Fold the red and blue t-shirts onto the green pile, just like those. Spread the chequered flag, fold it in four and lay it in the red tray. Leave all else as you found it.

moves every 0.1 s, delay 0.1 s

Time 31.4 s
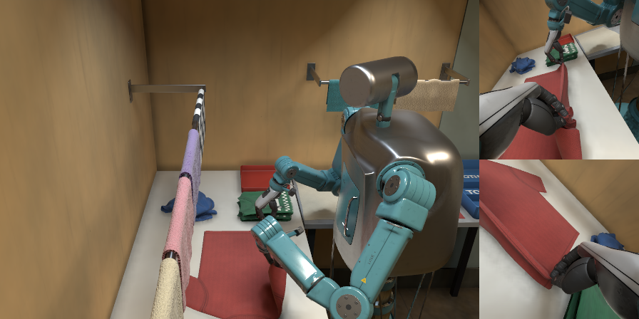C526 R527730585527596500404527500000t514544623i522552624m505555624e593706618 L526720513538593500535486407000t512456622i523446625m504445625e562690442

R492503500500500494500 L477509499501502494500
R493504500500500495500 L478511499501503494500
R494505500500500495500 L478513500501503494500
R495506500500500494500 L479514500501502494500
R495506500500500494500 L480514500501502494500
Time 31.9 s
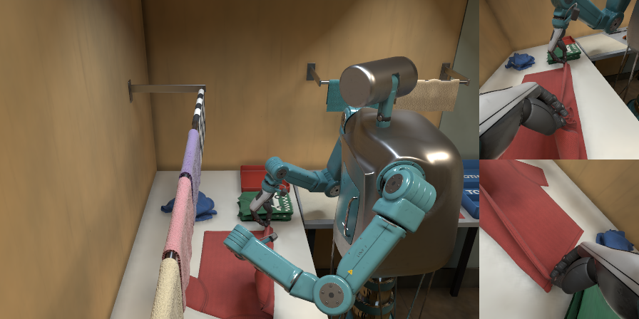C526 R524731585536593500407536500000t514544623i522552624m505555624e588706616 L515724513547588501530485406000t512456622i523446625m504445625e555688449

R495506500500500495500 L481514499501502495500
R496507500500500495500 L481514500501502495500
R497508500500500495500 L483515500501502495500
R498508500500500495500 L484516500501502496500
R498507500500500496500 L487515499501502496500
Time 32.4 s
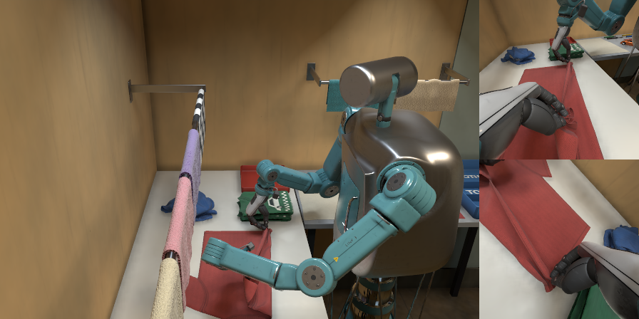C526 R522735585545589500411545500000t514544623i522552624m505555624e583705615 L506731513557582501524484404000t512456622i523446625m504445625e546684460

R498506500500499497500 L490512499501502497500
R499504500500499498500 L493509500500501498500
R500503500500500498500 L496507500
L498504499500500500500
L499501499
